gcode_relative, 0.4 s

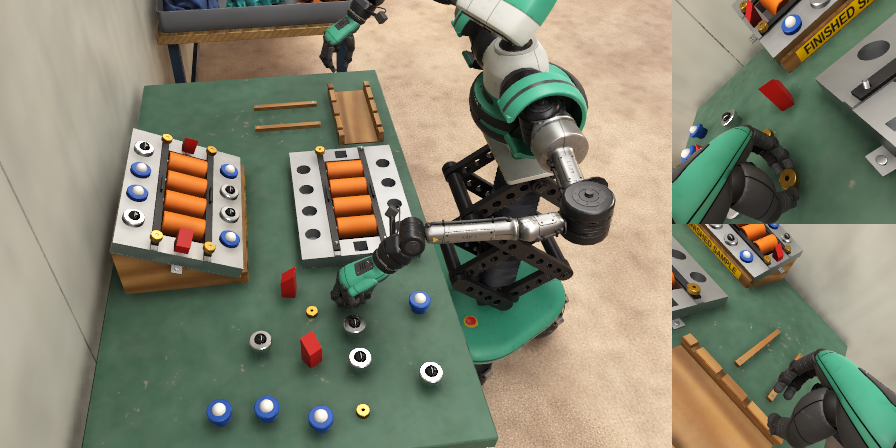R 463 -280 140, 0 0 -100, 97 25 0, 24, tips 15 27 124, 24 66 125, 6 66 126, -10 40 66, -21 39 59. L 520 475 12, 1 0 -100, -100 0 -1, 19, tips 15 -31 124, 23 -65 125, 6 -64 125, -9 -40 61, -21 -40 55. Base. Camera 657 1311 1061, -8 -71 -70, -99 12 0

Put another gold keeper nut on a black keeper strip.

T2 G91 G1 X-4.4 Y-52.1 Z57.2 A0.0 B0.0 C-0.9 S4.1
T2 M100 (ring) -0.4 -0.5 -2.5
T2 M100 (little) -0.5 0.2 -1.4
